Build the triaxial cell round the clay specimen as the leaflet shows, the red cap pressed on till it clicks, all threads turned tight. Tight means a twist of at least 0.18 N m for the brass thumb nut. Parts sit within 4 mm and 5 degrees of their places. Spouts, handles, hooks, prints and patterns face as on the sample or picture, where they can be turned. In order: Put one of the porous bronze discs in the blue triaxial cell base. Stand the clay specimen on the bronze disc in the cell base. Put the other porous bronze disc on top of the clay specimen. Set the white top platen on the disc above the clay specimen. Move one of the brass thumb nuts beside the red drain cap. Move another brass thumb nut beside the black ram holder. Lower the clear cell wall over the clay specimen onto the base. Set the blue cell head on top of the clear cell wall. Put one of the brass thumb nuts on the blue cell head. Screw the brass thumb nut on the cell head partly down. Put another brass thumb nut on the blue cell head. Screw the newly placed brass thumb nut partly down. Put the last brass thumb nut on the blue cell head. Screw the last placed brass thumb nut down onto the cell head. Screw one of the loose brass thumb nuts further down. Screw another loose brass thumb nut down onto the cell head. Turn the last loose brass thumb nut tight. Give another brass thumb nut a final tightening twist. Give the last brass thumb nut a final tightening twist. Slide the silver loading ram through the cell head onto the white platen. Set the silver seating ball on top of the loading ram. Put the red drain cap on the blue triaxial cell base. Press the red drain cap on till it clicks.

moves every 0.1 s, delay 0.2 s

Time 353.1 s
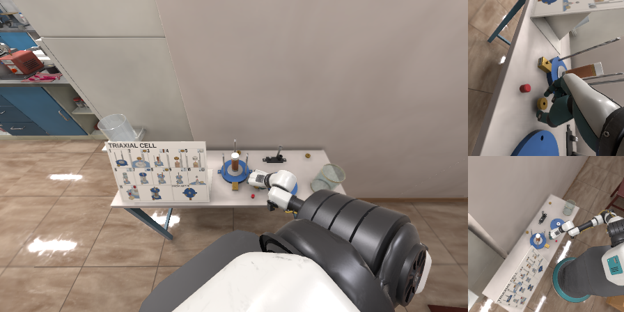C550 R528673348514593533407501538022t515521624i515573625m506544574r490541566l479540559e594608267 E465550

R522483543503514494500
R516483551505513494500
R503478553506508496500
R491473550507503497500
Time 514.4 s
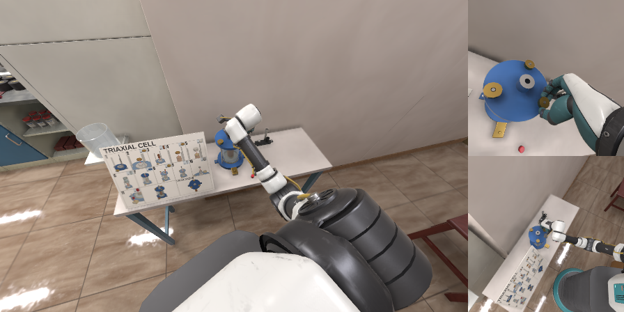C550 R510631389500600500515500599020t513529624i523564624m506564624r490540562l479539556e540623304 E465550

R499497500500488499500
R501498499500455500500
R502498498501443500500t500499500i499500500
R501498498501441500500i500499500
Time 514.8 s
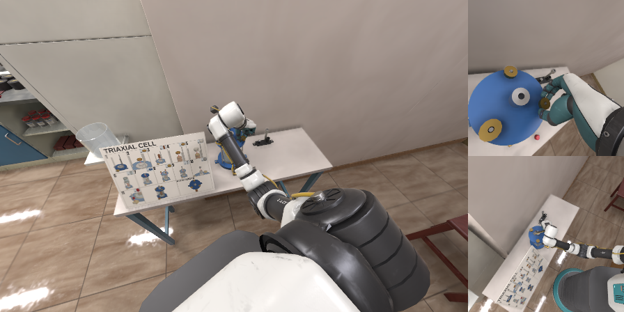C550 R510631389500600499551501586025t514527624i524567624m506567624r490540563l478539557e528622304 E465550

R500498499500441500500t499500500i500501501m500500501r500500503l500500503
R499498499500441500500i500499501m500498501
R499498498500443501500
R499498499500472501500t500501500i500501500m500501500
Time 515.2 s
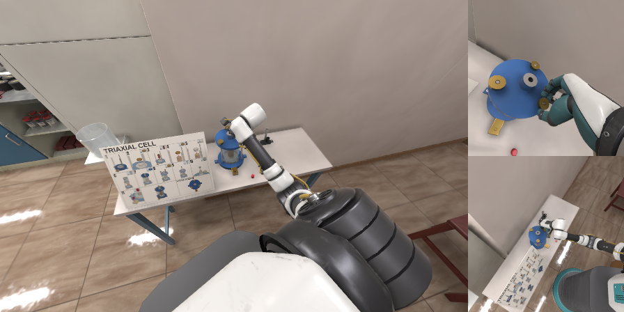C550 R510631389501600500478500598027t514525624i524567624m507567624r490540563l478539557e553619305 E465550

R499497499500513501500t501513497i499496499m499496498r500501499l501500499
R497498499500545501500t502526492i499490497m499490496r500500497l501500497
R497498499500557501500t500500501i500500501m500501500r500500501l501500500
R497497500500559500500t503512497i500496499m500497499r500501500l500500499
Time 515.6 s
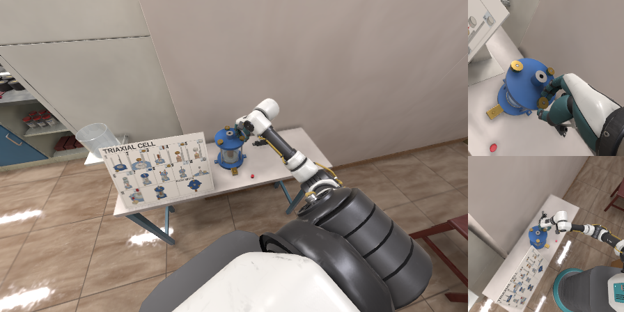C550 R510631389501600500443500582024t515527624i523566625m506566624r490540565l478539560e566612308 E465550

R498498500500560500500t505521493i499492497m500492497r500501499l500500499
R498498500500560499500t503511497i499496498m500495498r500500498
R498498500500558499500t501499500i500501500m499500500r500499500l501500500
R497497500500528499500t501497500i500503500m500503500l500500501
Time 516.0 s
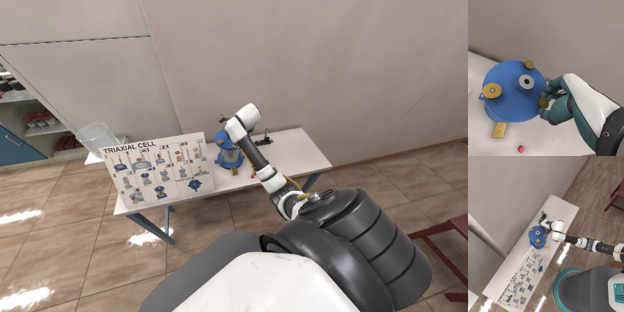C550 R510631389500600499515501599020t512529624i524564625m506564624r490541564l479539558e540623304 E465550

R498498500500487499500t501497500i500503500
R500498500500455500500
R502498499500444500500
R501497498501442500500
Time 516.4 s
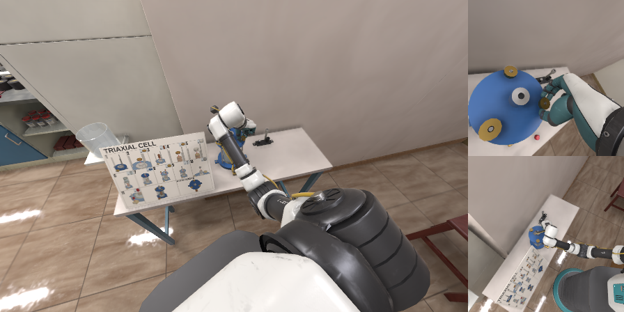C550 R510631389500600499550500587025t512526624i524566624m506566624r490540564l479539558e528622304 E465550

R500498498501441500500t503502501i500501501m500501502r500500502l500500502
R499498498500441501500t503499501i500498501m500498502
R499498499500442501500m500498501
R499498499500472501500t500502500i500501500m500499500
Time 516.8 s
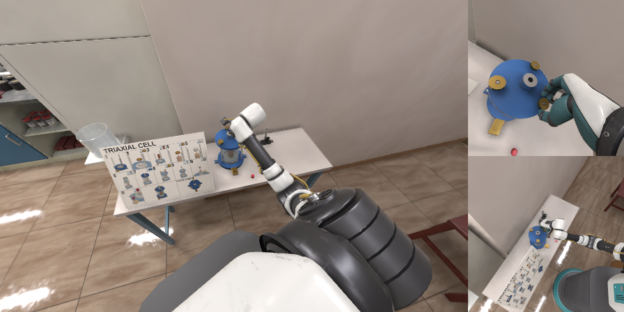C550 R510631389501600500478500598027t513525624i523568625m506567624r490540565l478539558e553619305 E465550

R499498500500514501500t501513497i500496499m500495498r500501498l501500498
R498499499500546501500t500502500i500499500m500499500r500500499l501500500
R498497499500557500500t500506499i500497500m500497499l500500499
R498497499500559500500t503515496i499495499m500494498r500500498l500500498
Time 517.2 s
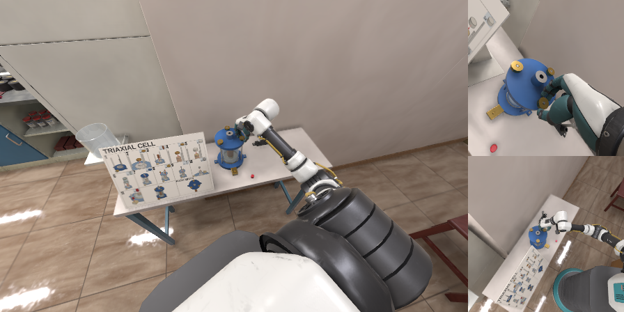C550 R510631388501600500444500583024t515527624i523567625m506564625r490540566l478539560e566612307 E465550

R498498499500559500500t505518495i499493498m500492497
R498498500500559499500t503507498i500497499m500497499r500500499l501500500
R497498500500558499500t501498500i500502500m500501500r500500502l500500502
R497497500500544499500t501495500i500504500m500504500r500500502
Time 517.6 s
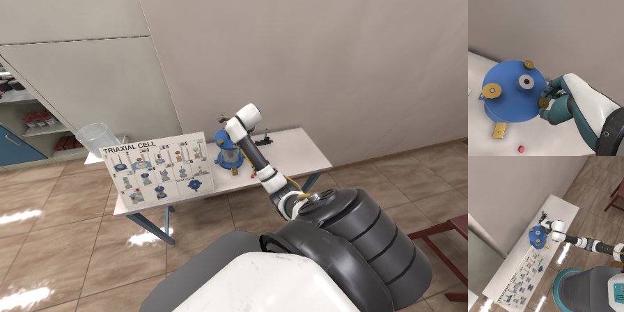C550 R510631389499600500515500599020t512529624i523564625m506563625r490540564l479539557e540623303 E465550

R498497499500523499500t502494500i500506500m500505500l500500501
Rt502494501i500505501m500507500
Rt502497501
Ri500502500m500503500r500500501
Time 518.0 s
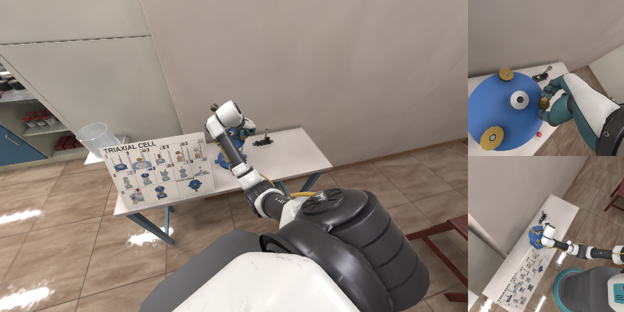C550 R510631389500600500566500575028t512524624i524568625m506567625r490540565l479539559e523621305 E465550

R500498499
Rt501501500
R499490498500498500500
R498478496500495500500
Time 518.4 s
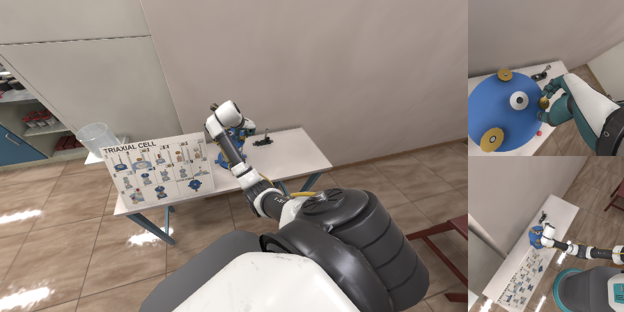C550 R510631389500600500567500574035t514521625i524571625m506572625r490540566l479539559e522621306 E465550

R497474493501490500500
R496481489500484500500
R495490487500480500500
R495495486500478500500
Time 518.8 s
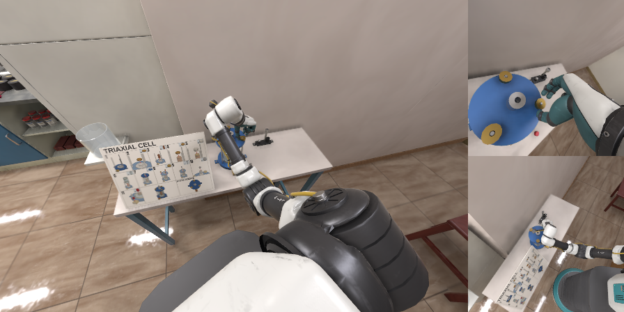C550 R510625388500600500562500578035t515522625i524571625m506572625r490540566l479539559e522620307 E465550

R495498487500478500500
R495499487500478500500
R495498488500479500500
R494499487500479501500
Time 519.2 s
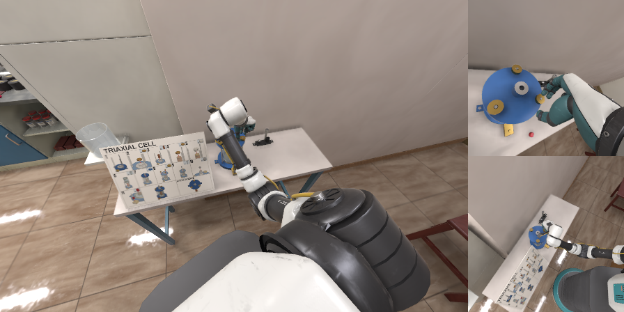C550 R508623383500600500538500592035t515522625i524571625m506572625r490540566l479539559e527623303 E465550

R494499487500478501500
R495499487500478500500
R495498488500479500500
R495499488500479500500
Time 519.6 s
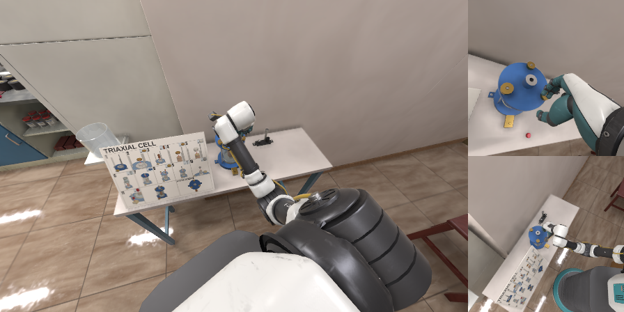C550 R506623379500600500510500599035t515522625i524571625m506572625r490540566l479539559e535625300 E465550

R494498488500479501500
R494499487500479500500
R494499488500478500500
R493499489500478500500
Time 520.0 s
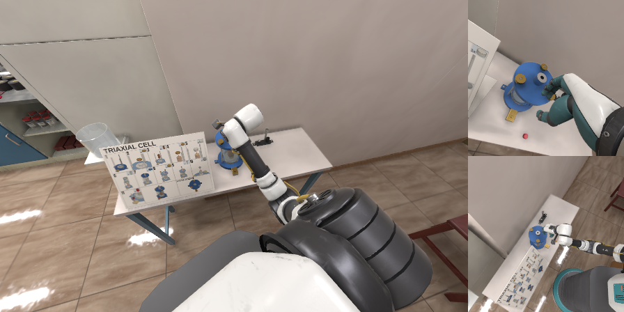C550 R504623375500600500482500598035t515522625i524571625m506572625r490540566l479539559e545624300 E465550

R493498492500478501500
R492499494500479501500
R491499498500479501500
R490499500500479500500
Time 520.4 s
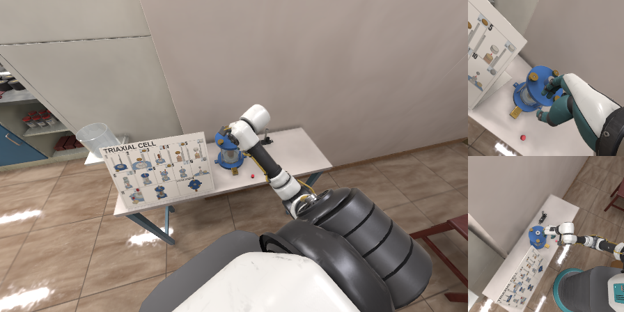C550 R502623371501600500455500589035t515522625i524571625m506572625r490540566l479539559e556621300 E465550

R490499503500479500500
R490499504500479500500
R489499506500478501500
R489499507500478500500
